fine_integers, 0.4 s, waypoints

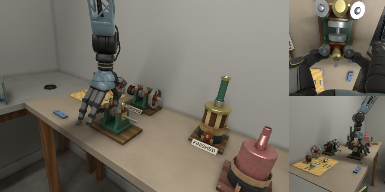R 588 -84 931, 0 0 -100, -98 19 0, 35, tips 0 -32 158, 30 106 171, 0 27 160, -30 98 175. Base. Camera 68 -464 1253, 87 35 -36, 40 -91 9
58845,-8410,93109,-20019,24196,-41,3505,0,-3160,15805,3034,10616,17120,0,2675,16039,-3034,9814,17538,0,0,0

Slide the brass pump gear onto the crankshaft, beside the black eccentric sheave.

58839,-8450,93072,-20014,24188,-35,4062,0,-3484,15803,3034,10920,16945,0,2910,16007,-3034,10190,17313,12,-4,3
